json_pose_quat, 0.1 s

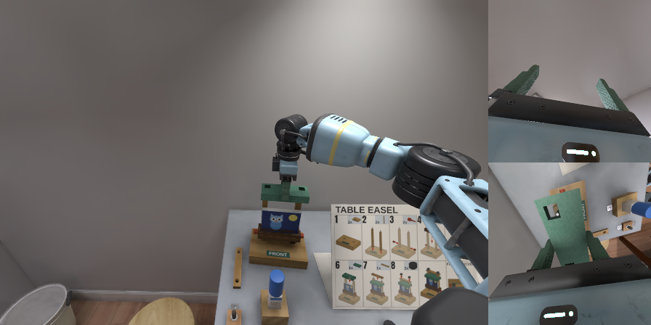R 562 -378 269, 0 0 -100, -86 52 0, 58. L 579 284 776, 93 -37 -4, 26 70 -66, 110. Base. Camera 119 -37 655, 81 -36 -46, -41 -91 0
{"right": {"position": [0.562, -0.378, 0.269], "rotation": [0.001, 0.491, -0.871, -0.001], "gripper": 0.058}, "left": {"position": [0.579, 0.284, 0.776], "rotation": [0.590, -0.124, 0.709, -0.366], "gripper": 0.110}, "base": [0.000, 0.000, 0.000]}

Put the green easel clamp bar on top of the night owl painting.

{"right": {"position": [0.560, -0.372, 0.266], "gripper": 0.048}, "left": {"position": [0.579, 0.284, 0.777]}}
